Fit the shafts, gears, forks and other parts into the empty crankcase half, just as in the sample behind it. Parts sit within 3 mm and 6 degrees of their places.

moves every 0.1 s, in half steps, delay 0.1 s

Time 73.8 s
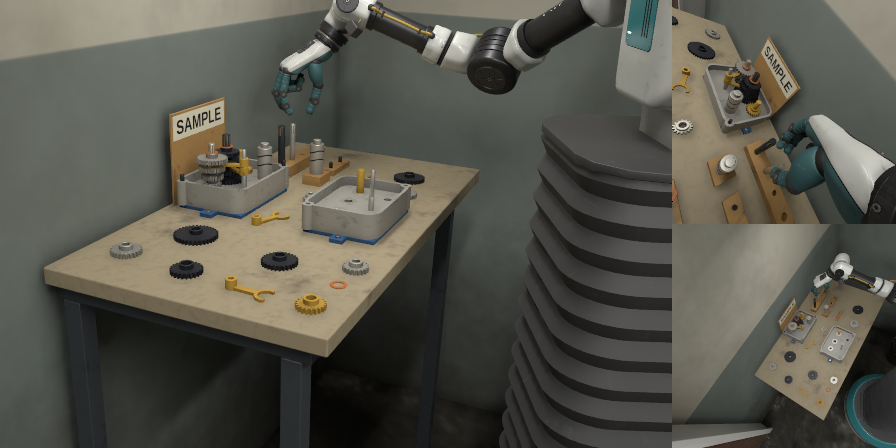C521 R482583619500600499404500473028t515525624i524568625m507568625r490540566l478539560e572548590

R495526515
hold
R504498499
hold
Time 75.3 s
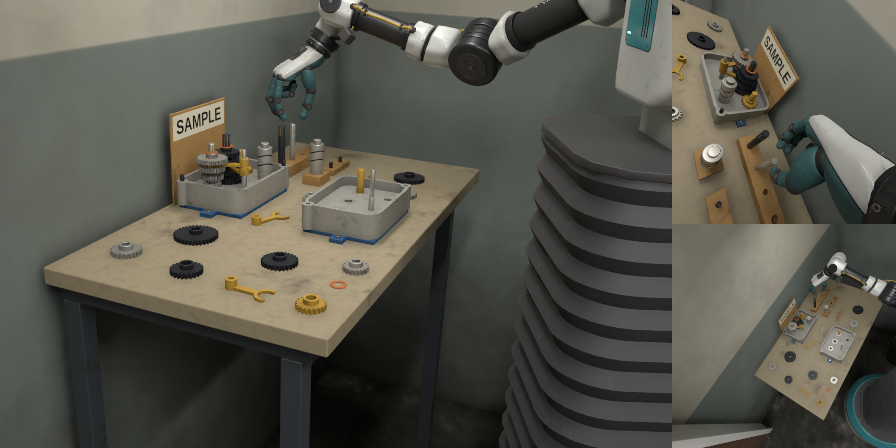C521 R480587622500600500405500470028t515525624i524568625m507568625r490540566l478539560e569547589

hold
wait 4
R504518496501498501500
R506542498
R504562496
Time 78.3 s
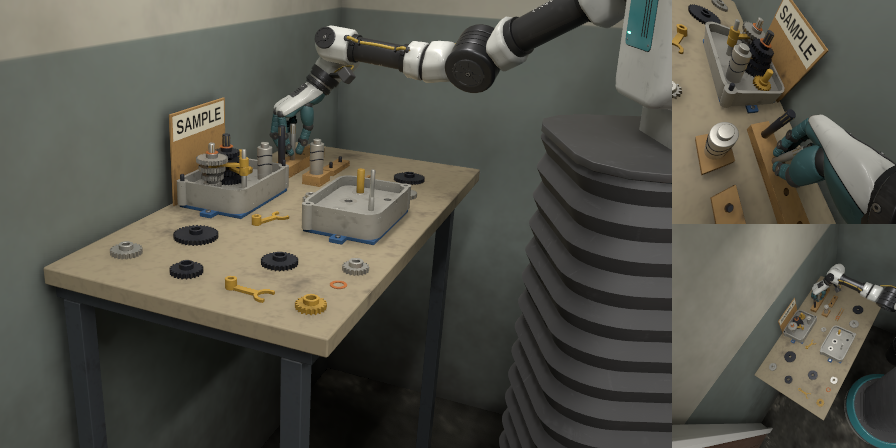C521 R480606622500600500405500469006t515535625i524554626m507558625r490540566l478539560e567550585

Rt500506499i499500499m500496499r500500497
Ri499497499l501500497
Rt500506498m500496498r500500497
Rt500507498r500500497l500500497
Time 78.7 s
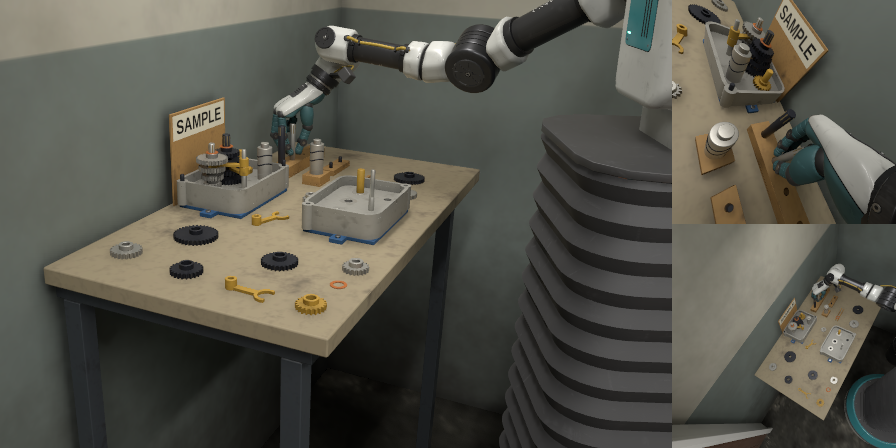C521 R480606622500600500405500469004t515536625i523554626m507556626r490540563l479539557e567550585

Ri500497499
Rr500501498l500501498
Rr500501498
Rl500501498
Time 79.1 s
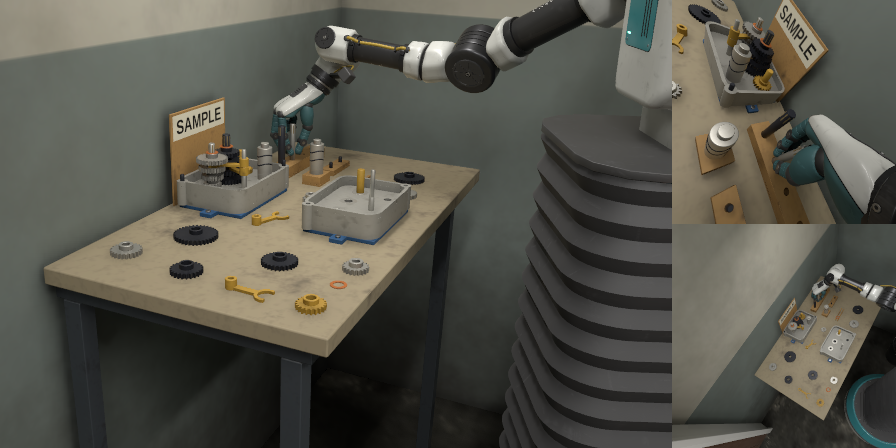C521 R480606622500600500405500469004t515536625i524554625m506556626r490541559l478540553e567550585

Rt500507498r500501498
Rm500495498l500501499
Rl500501499
Rt500508498r500501499
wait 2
R503490497r499501499
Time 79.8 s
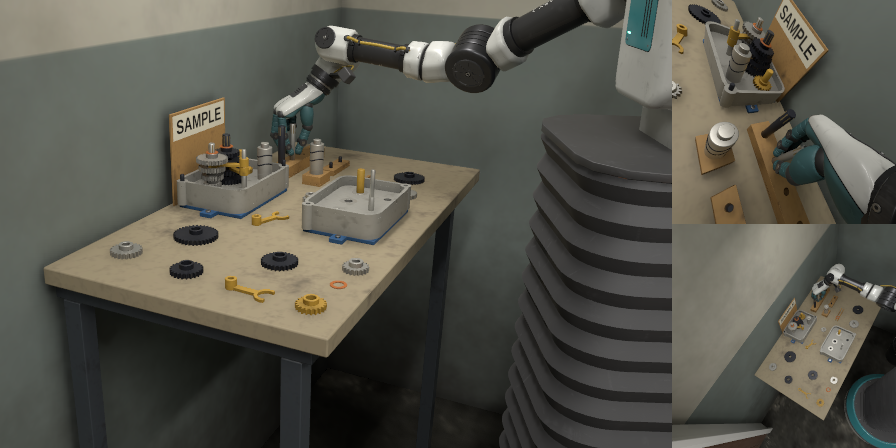C521 R480606622500600500405500469004t515537625i524554625m507556626r490542558l478541552e567550585

R503484497t499508497l500500499
R503468497
R503456497t500509497m499494497r500500499
R503464497
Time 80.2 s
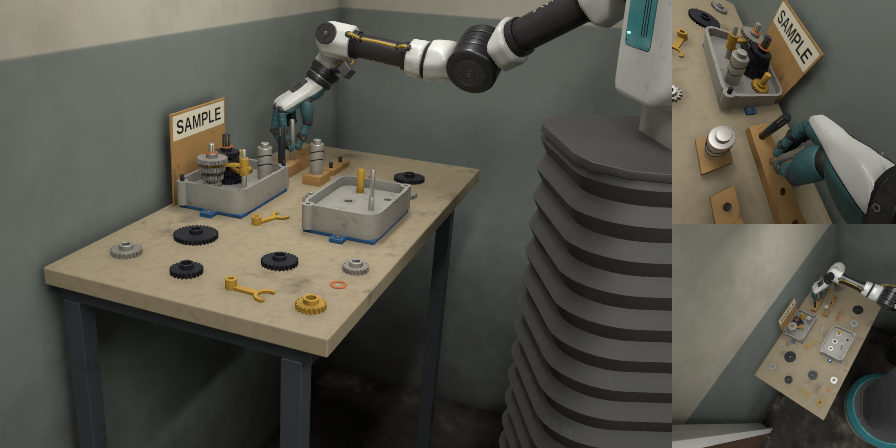C521 R480601622500600501405500469003t515537624i524554625m506557626r490543557l478541551e568550586

hold
hold
hold
R505464493
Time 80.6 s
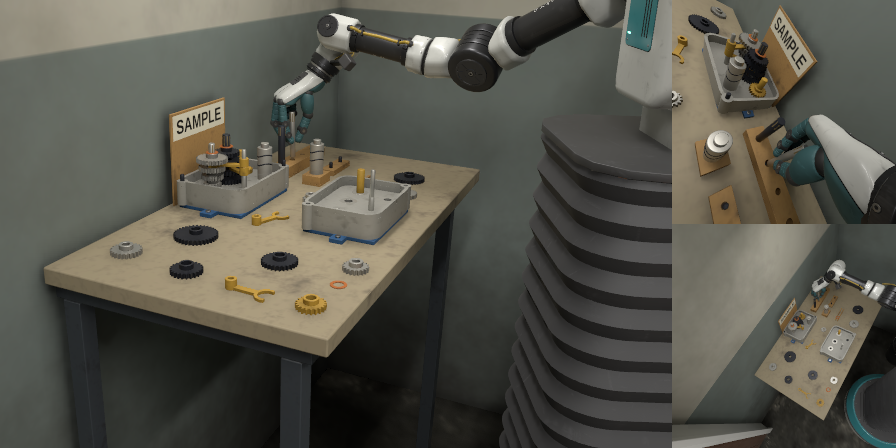C521 R480600622500600500405500469003t515537624i524554625m506556625r490543556l478541551e568549587

R507430486499500499500
R512410468497500497500
R518412442496500496500
R525438417496498493500
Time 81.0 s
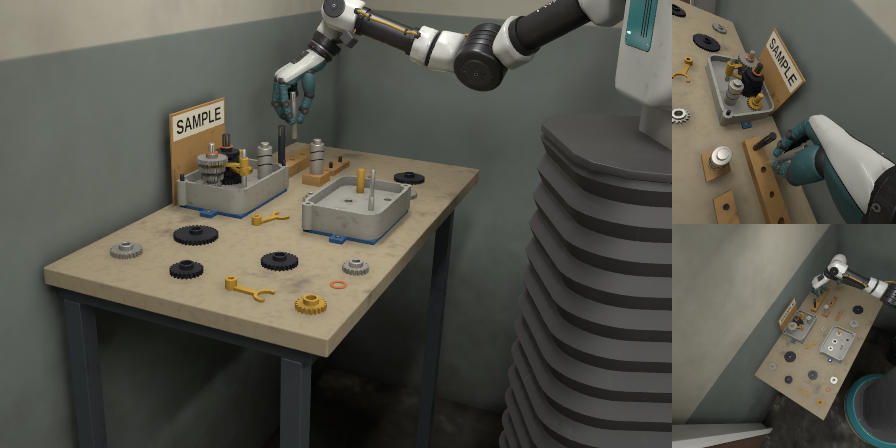C521 R482585616502600499405501469003t515537624i524554625m506556625r490543556l478541551e573550590

R528466398495498491500
R529492391494500490500
R531508387494500490500
R531514387494498490500
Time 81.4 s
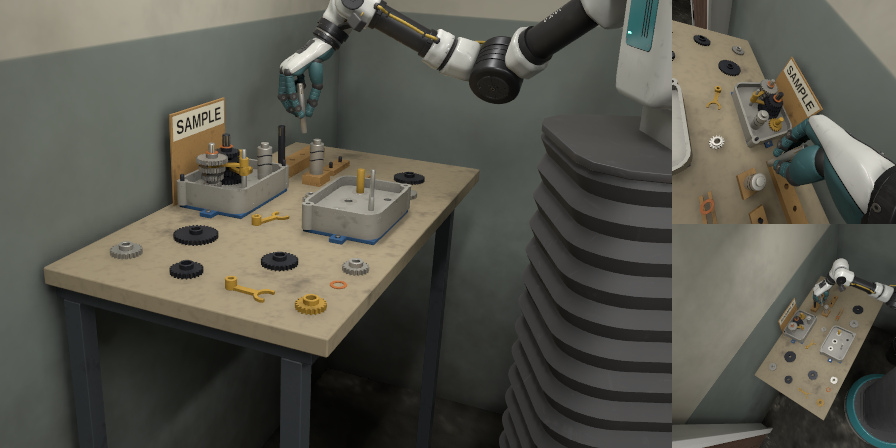C521 R488582595508600496405506468003t515537624i524554625m506556625r490543556l478541551e580558588

R531516387492498488500
R531514390492500488500
R531516390494500490500
R531516390494498490500
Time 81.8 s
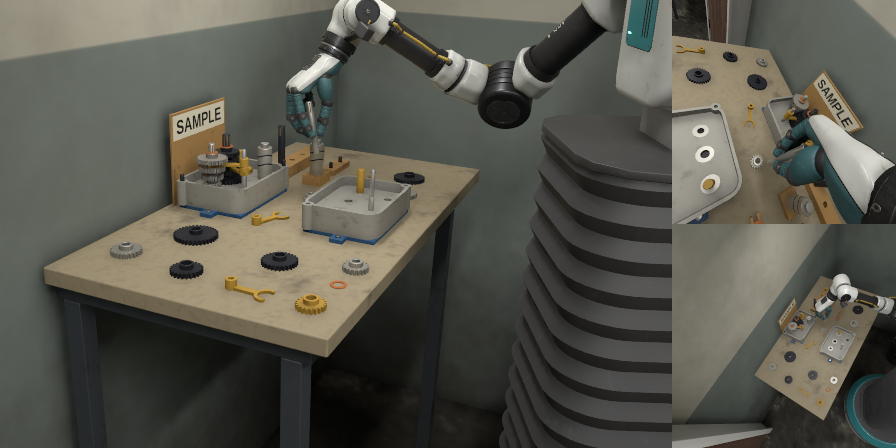C521 R495586571516598491406512467003t515537624i524554625m506556625r490543556l478541551e582568578

R530516388494498490500t499508497
R528522390495498491500
R526528397495498491500
R523536421496500493500
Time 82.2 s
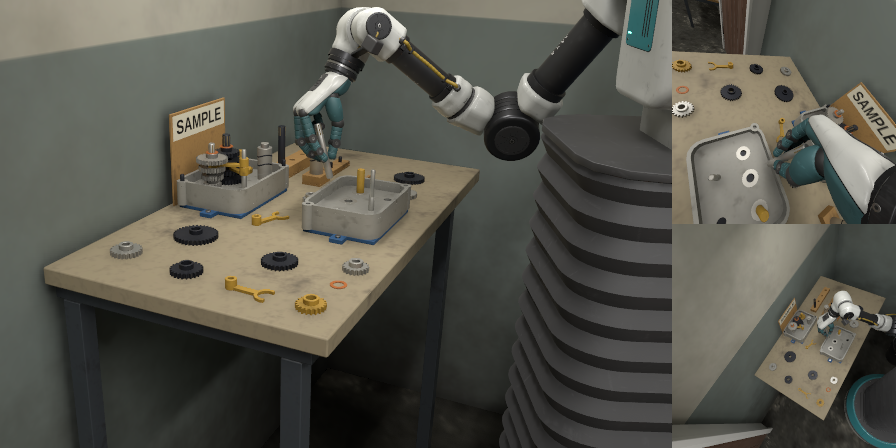C521 R501591549522597488408517466003t515537624i524554625m506556626r490543556l478541551e581578559

R516538446498500494500
R507524475
R503508492
hold
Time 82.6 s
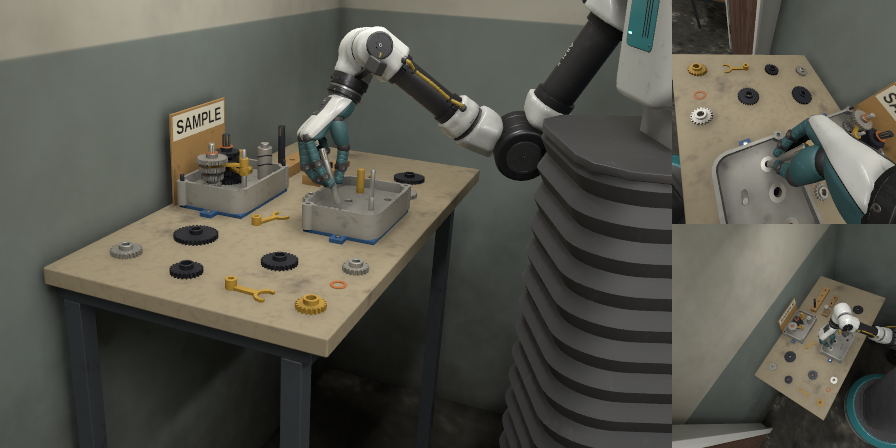C521 R503597542525596487408519466003t515537624i524554625m506556626r490543556l478541551e583581550

hold
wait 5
R500496500
hold
hold
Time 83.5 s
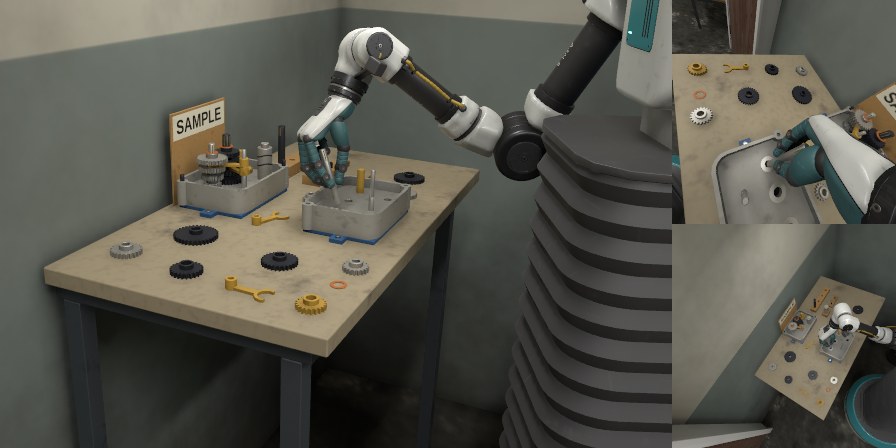C521 R503597542525596487408519466003t515537624i524554625m506556626r490543556l478541551e583581550

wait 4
R504504496500500503500
R506508495498500504500
R504508496498500504500
R501504499
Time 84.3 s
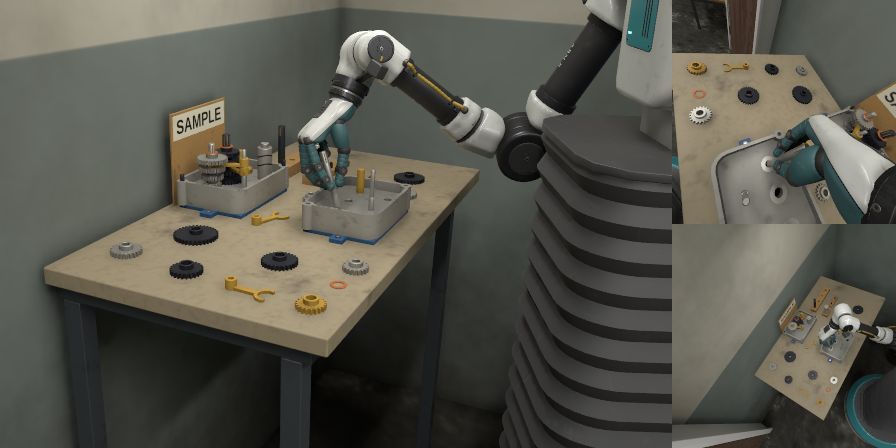C521 R503598542523596486408517465003t515537624i524554625m506556626r490543556l478541551e585582551

R503502497501500504500
R504500496504500510500
R510498494509500519500
R516498491513502526500
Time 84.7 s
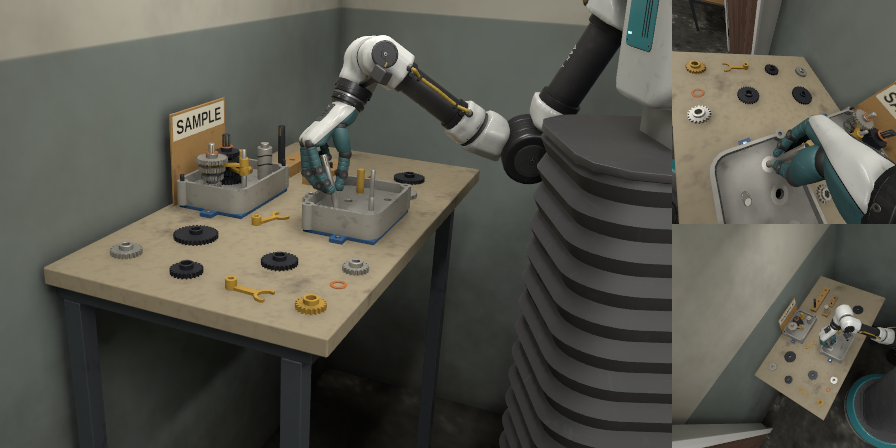C521 R503599542518598487407513466003t515537624i524554625m506556626r490543556l478541551e589583549

R519498488515502532500t499507498m500493496
R518498490515500532500
R513498494510500520500
hold
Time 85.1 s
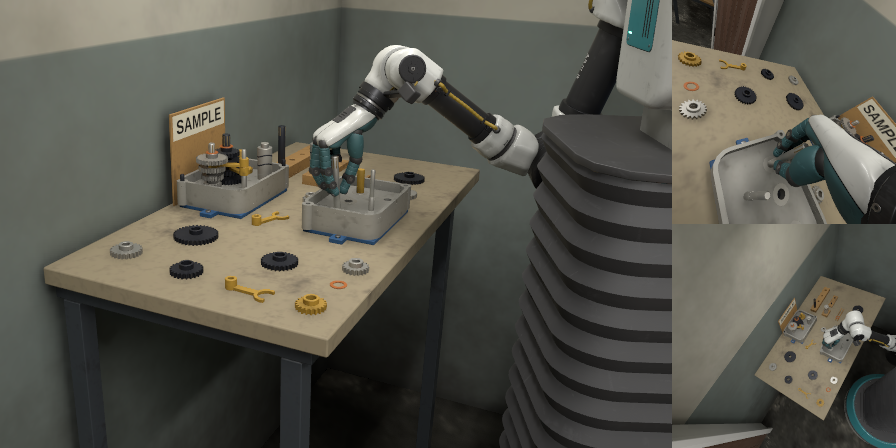C521 R506600540497600497406496467003t515536624i524553625m506556625r490543556l478541551e600587542

R500498500501500501500
hold
hold
R502502496501500501500
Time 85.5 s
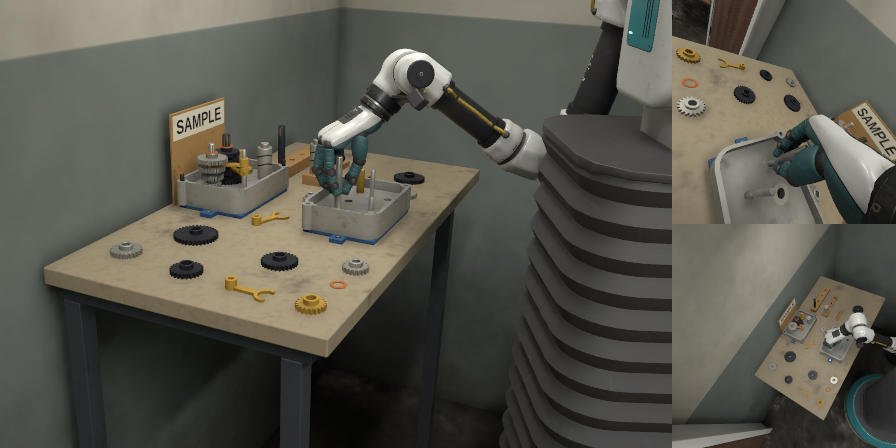C521 R506600541495600498406495467003t515536624i524553625m506556625r490543556l478541551e601587542

R503510495504500504500
R503512497
R503510497
hold
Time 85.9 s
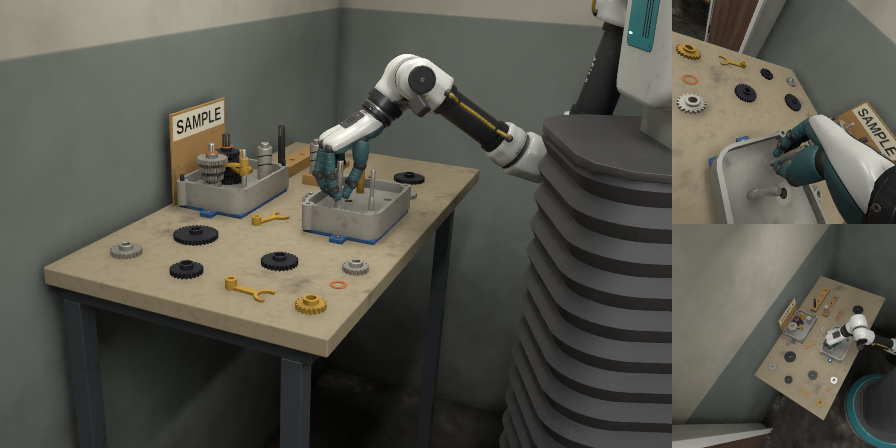C521 R506602540493600500406494467003t515536624i524553625m506556625r490543556l478541551e603588541

hold
hold
hold
Rt500504499i500499500m500497499
Rt500499500i500499500m500499500
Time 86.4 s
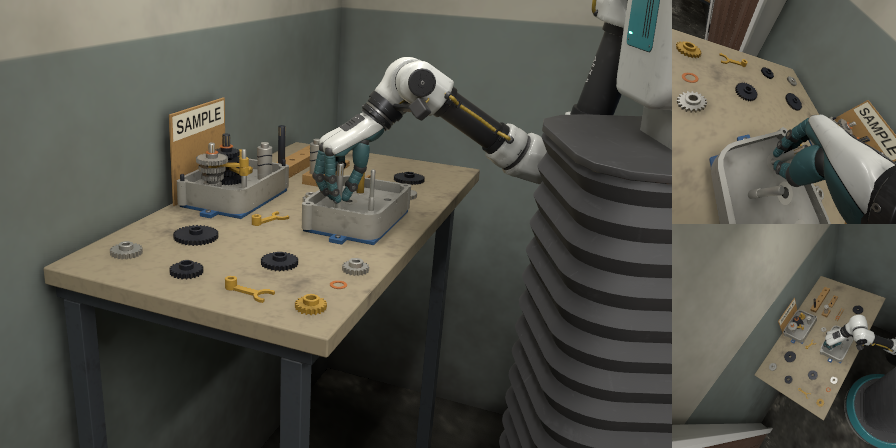C521 R506603540493600500406494467003t515536624i524553625m506556625r490543556l478541551e603588540

R500496497t500498500i500502500m500502500
Rt500496500i500504500m500504500
Rt500493500i501511500m500507500r500499502l500500501
Rt500494500i500510500m500507500r500499504l501499504
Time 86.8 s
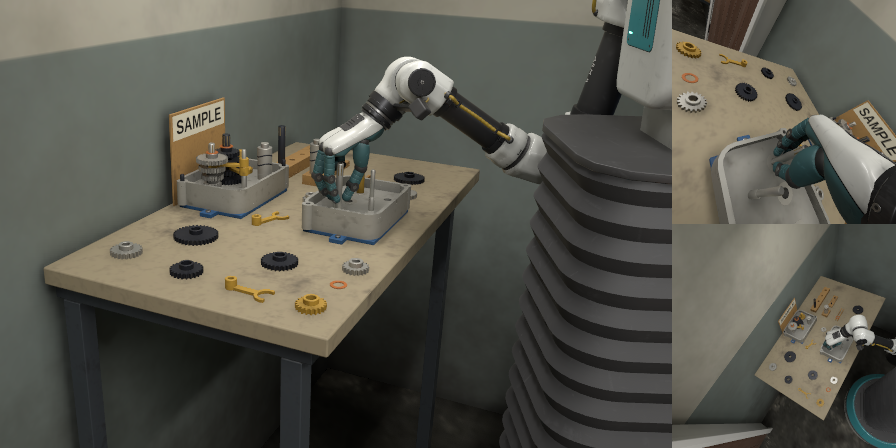C521 R506603540493600500406494467012t515532624i524558625m506561625r490542557l478541551e603588540

Rt500497500i500506500m500503500r500499503l500499503
Rr500499506l501498505
Rt500501500r500499505l500500503
R500484500r500499505l500501503
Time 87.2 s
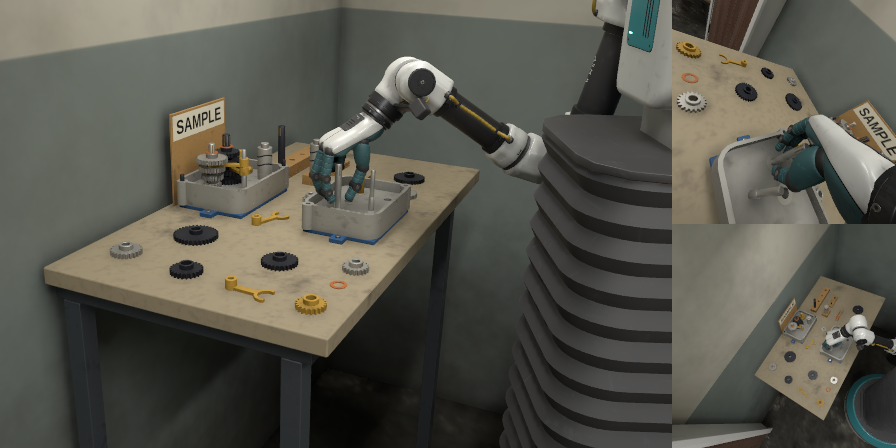C521 R506603540493600500406494467020t515529624i524564625m506564625r490541562l478539556e603588540

R500462500r500500502l501500502
R501440499r500500502l501499502
R502422496r500500501
R500420497
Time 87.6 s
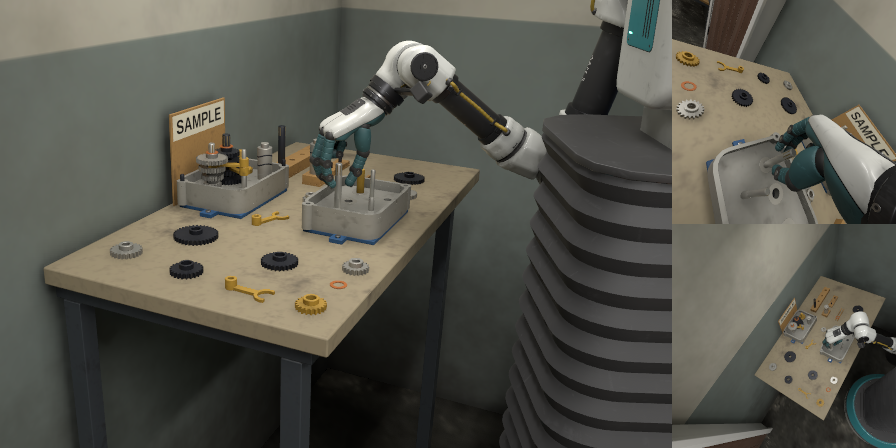C521 R506592540493600500406493467019t515530624i524564625m506564625r490540566l479539559e598587541

R500434497
R501458499
R501480499
hold
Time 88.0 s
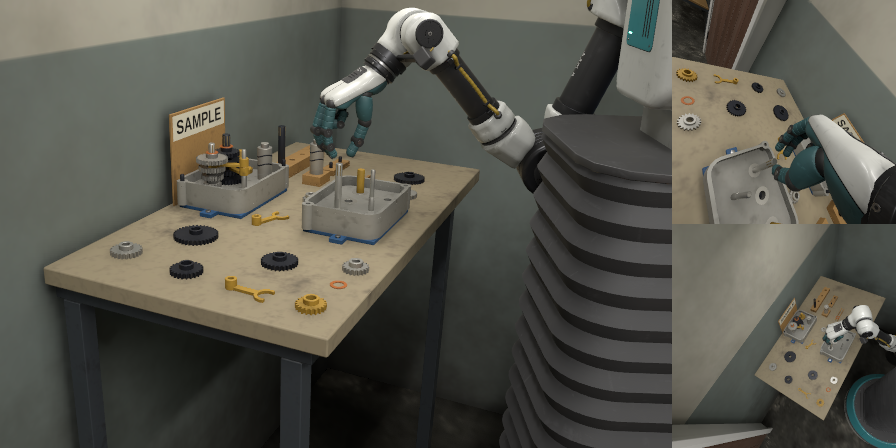C521 R506583540493600500406494467019t515530624i524564625m506564625r490540566l479539559e593585542

hold
hold
hold
hold
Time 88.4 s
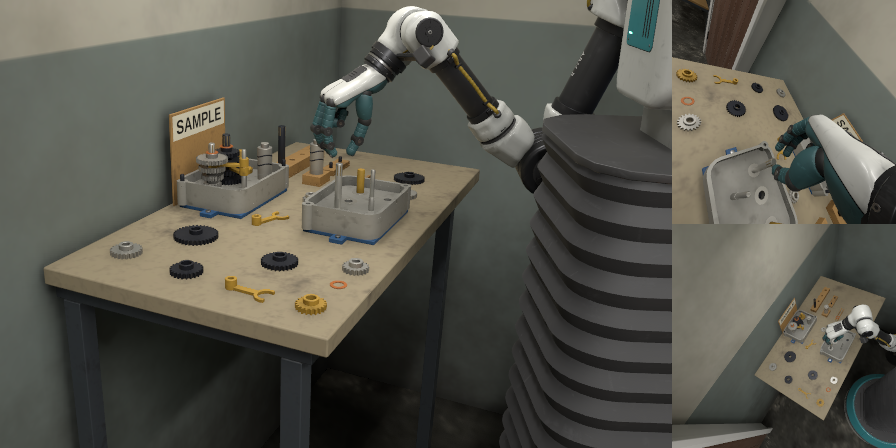C521 R506583540493600500406494467019t515530624i524564625m506564625r490540566l479539559e592585542

R500498497
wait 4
Rt500499500i499502500
Rt500490502i499512503m499493494
Rt500475502i497527502m499481476
Rt500465500i494535499m499482462
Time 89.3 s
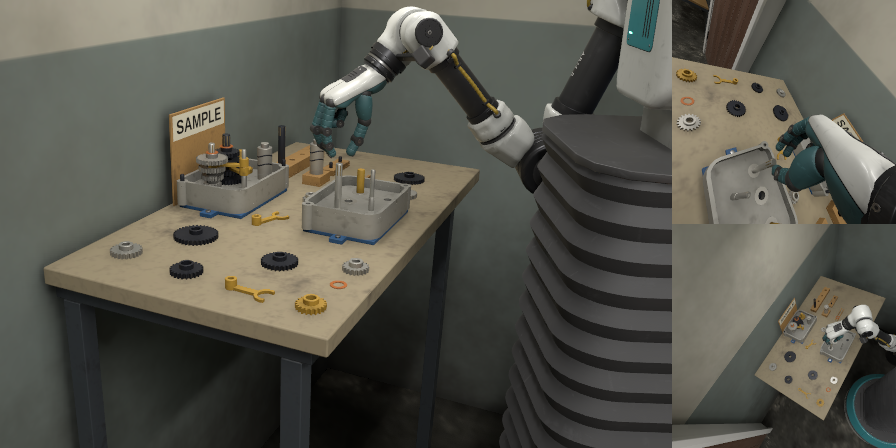C521 R506583540493600500406494467026t515525626i523571627m506559622r490540566l479539559e592585542

Rt501468497i495529496m501490461
Ri494516496m501499475
Rm501500488
Rt500497499m500499494
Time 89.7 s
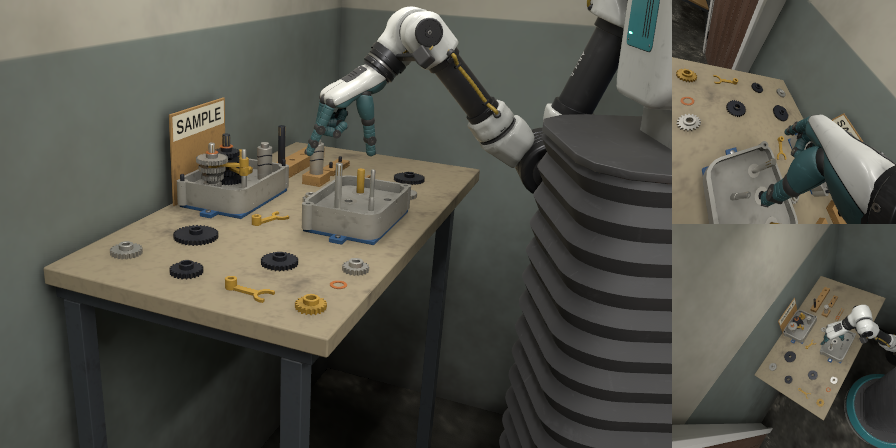C521 R506583540493600500406494467068t515491624i518604625m506544580r490540566l479539559e592585542

Rm500499497
R500482497t500511501i500489501
R500454497t500516500
R500428497t500515498i500487499
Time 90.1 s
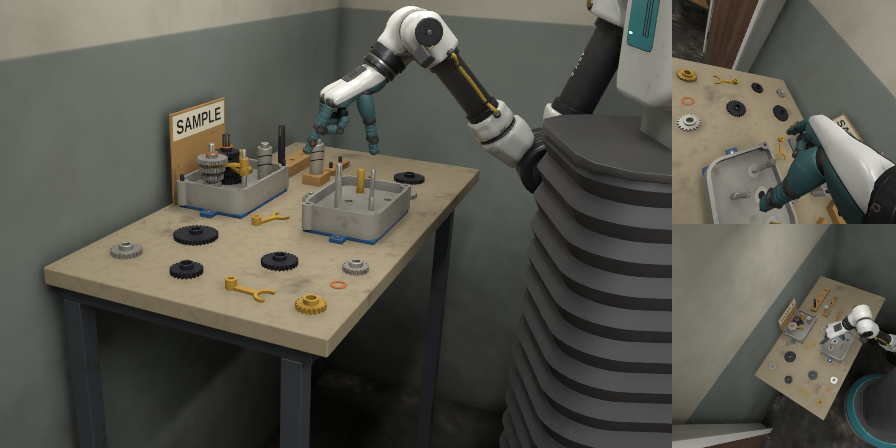C521 R506581540493600500406494467062t515494624i515598625m506544575r490540566l479539559e589584542

R501416499t500511493i500488489
R500414503499500499500t500512486i500485483
R495414510496500498500t500510485i501489485
R487440528493502495500t501511489i501490492
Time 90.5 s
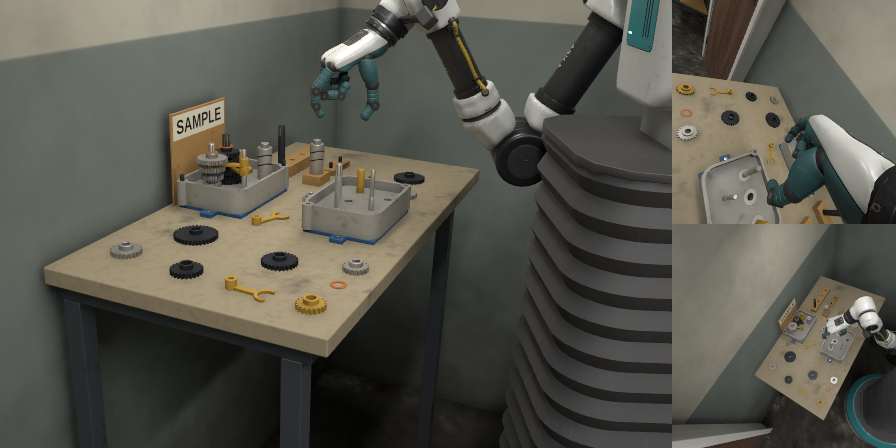C521 R506564541494600499406494467034t516512614i515579612m506544575r490540566l479539559e577578547

R480488550491502492500t500505496i500501500
R475524565488502489500t500501499i500496500
R473540569485502489500t501504499i501495499
R473542569485504492500i500498499
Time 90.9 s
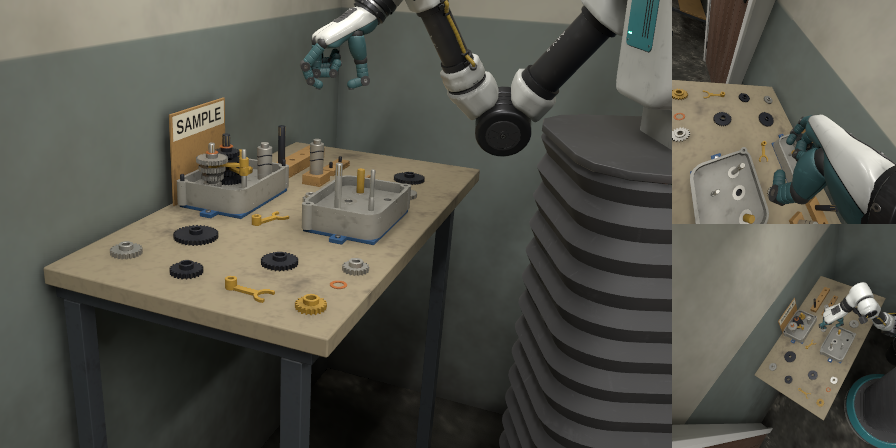C521 R501563552500600492405498468026t516518607i516575609m506544575r490540566l479539559e581570573

R472542568489504494500t500504499i500497499
R473546566492502497500t500502500
R473550564495502497500
R478560554496502498500t500498500i500498500
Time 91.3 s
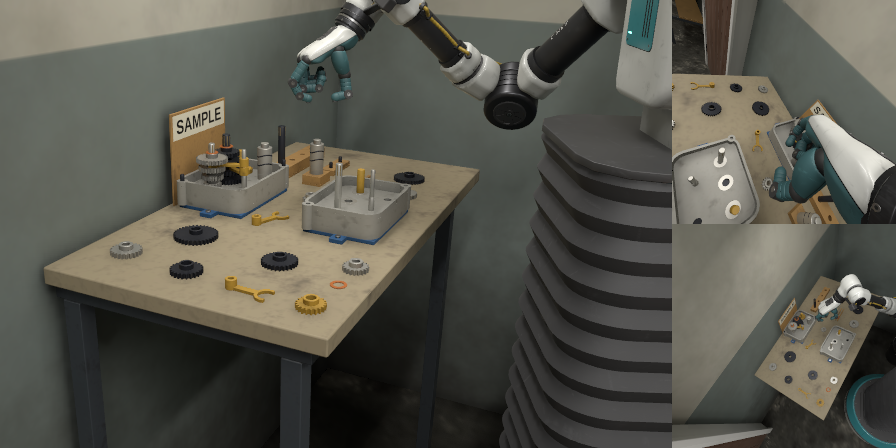C521 R496572566505599484405500470019t517523606i517571607m506544575r490540566l479539559e586564585

R487570533t500501499i501496499m500500498r500500499l500500499
R495582515500500500500t500500499i500499500m500500499r500500499l500500501
R500584503t500503499i500498499m500500499l500500499
R501584499t500501501i499502501m500500501r500500501l500500501
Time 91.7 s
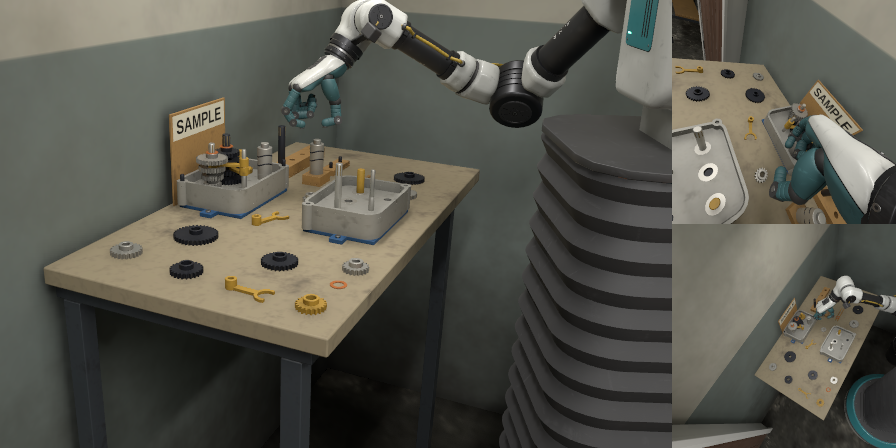C521 R493588573506598483404501471018t517523606i517568607m506544573r490540565l478539559e588567583

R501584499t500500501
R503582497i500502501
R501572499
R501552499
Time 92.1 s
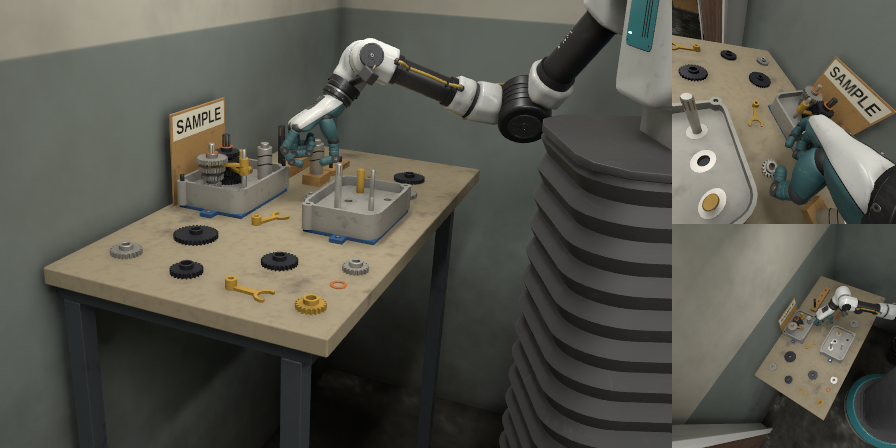C521 R493606573506598483404501471018t517524606i517570608m506544574r490540566l478539560e591572577

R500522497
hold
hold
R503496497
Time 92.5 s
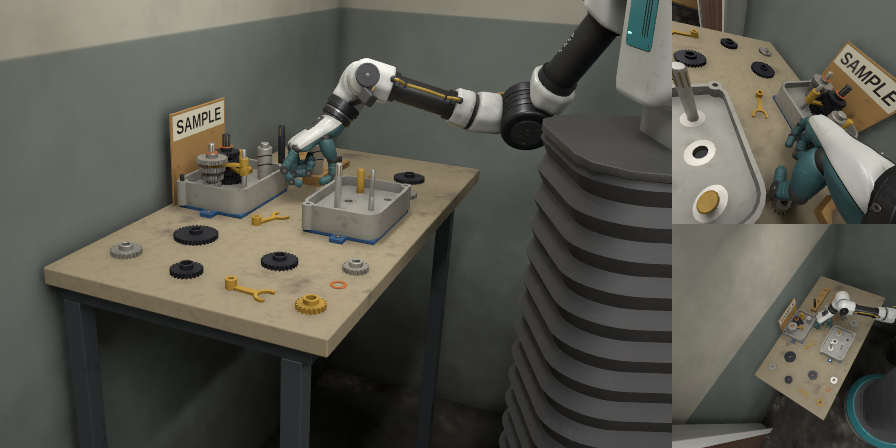C521 R493611573506598483404500471018t517524607i517570608m506544574r490540566l478539560e591573576

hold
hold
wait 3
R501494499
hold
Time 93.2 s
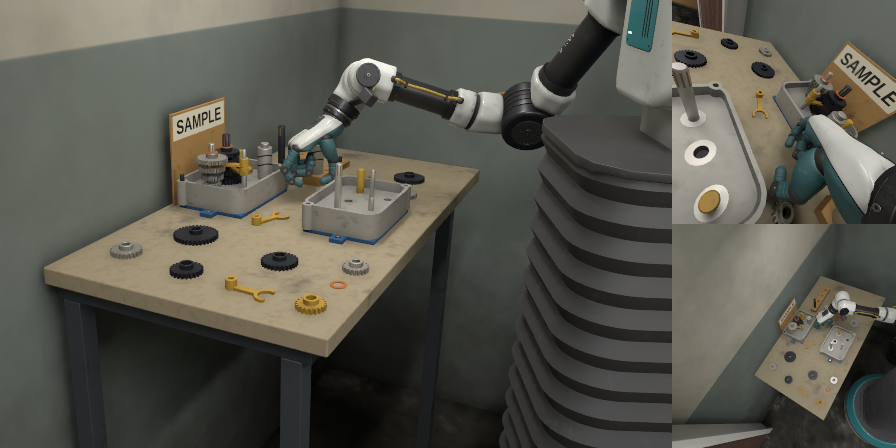C521 R493612573506598483404500471018t517524607i517570608m506544574r490540566l478539560e591573576

hold
hold
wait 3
R501470499500502500500
R504446502500504500500
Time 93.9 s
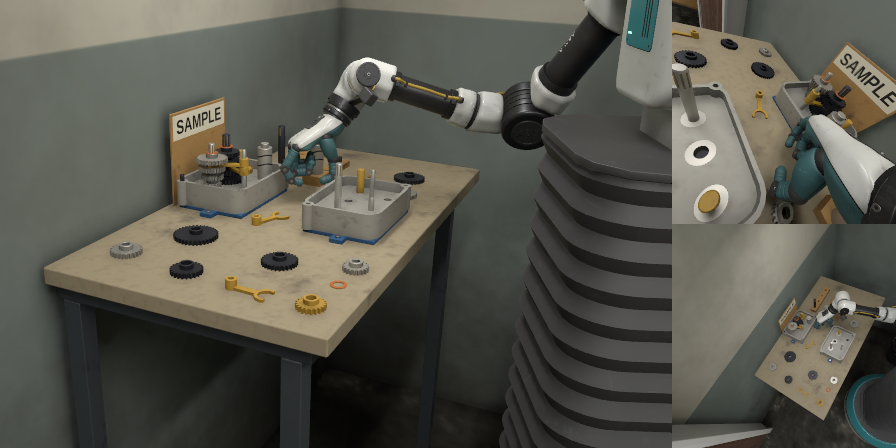C521 R493610573506598483404500471018t517524607i517570608m506544574r490540566l478539560e591573576

R511448509500516500500
R519466515500528500500
R524484519500534500500
R524496519500534500500
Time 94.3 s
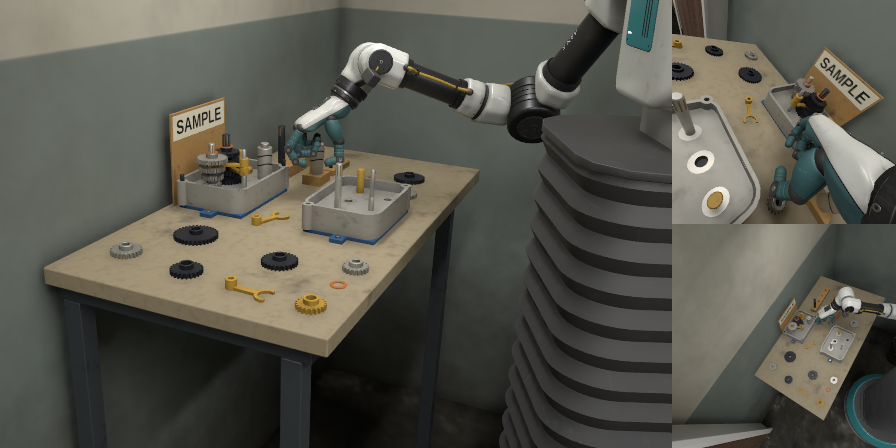C521 R496602576502598482401500488018t517524607i517570608m506544574r490540566l478539560e597571582

R524504519500534500500
R522504518500534500500
R522504518500534500500
R523504520501534501500
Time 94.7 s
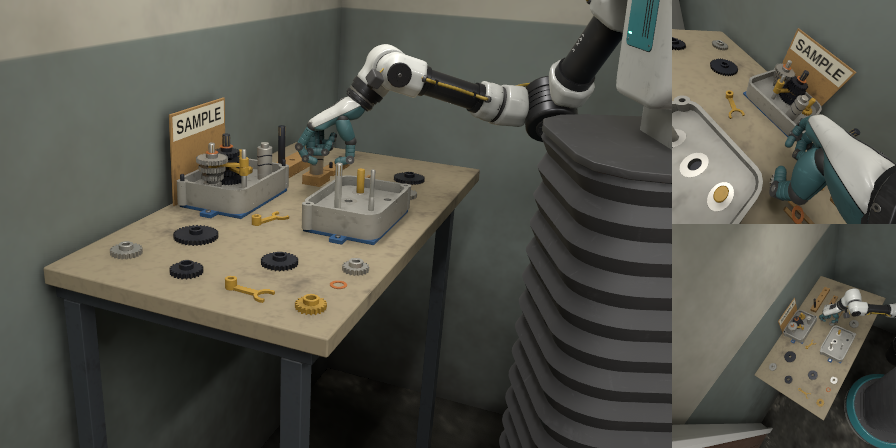C521 R500603580498598482401500513018t517524607i517570608m506544574r490540566l478539560e605571584

R523508520500534500500
R522514518500534500500
R515528511500526500500
R510540505501514499500
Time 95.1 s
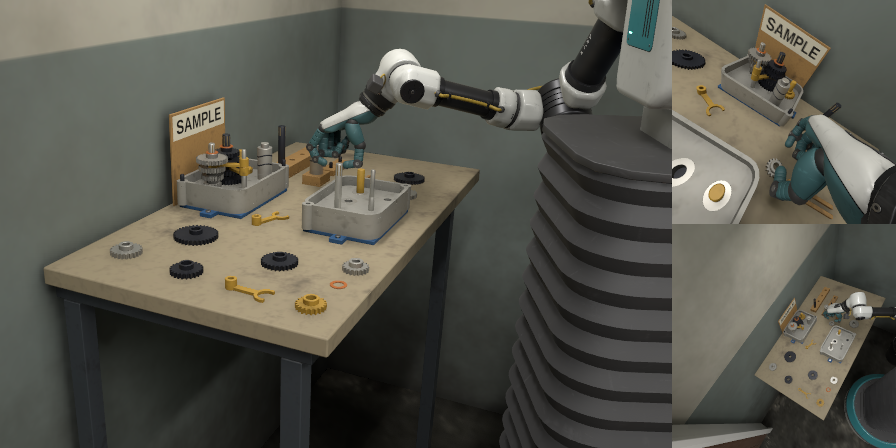C521 R504607585493598483406500535018t517524607i517570608m506544574r490540566l478539560e610573582

R504530502501506499500
hold
hold
hold
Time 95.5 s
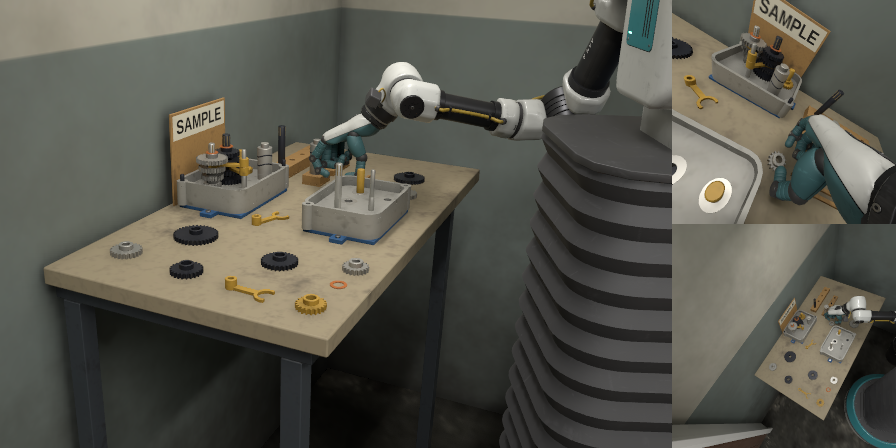C521 R505611585494598483407500537018t517524607i517570608m506544574r490540566l478539560e611575580

hold
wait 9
R499514499
R499528499
R499528499
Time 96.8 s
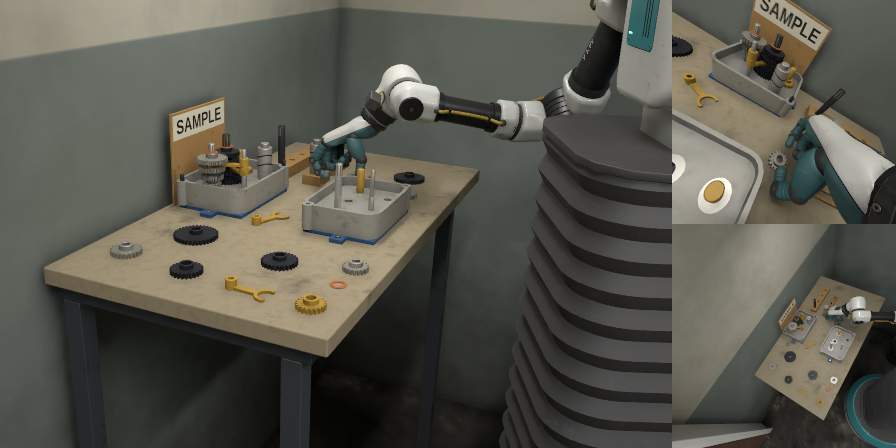C521 R505615585494598483407500537018t517524607i517570608m506544574r490540566l478539560e611576578

R499516499
R500508497
hold
hold
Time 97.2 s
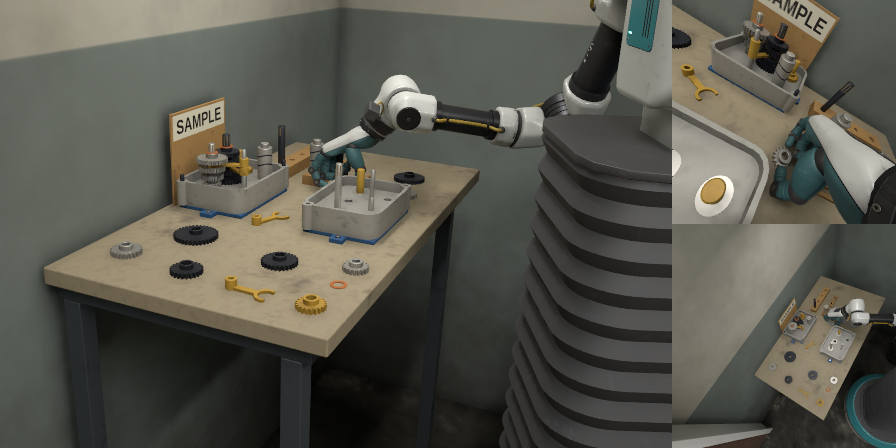C521 R504617585494598483407500537018t517524607i517570608m506544574r490540566l478539560e610577576

hold
Rt501505500i501495500
R501498499
Ri500495500
Rt500502500i500495500
Rt500501500i500495500
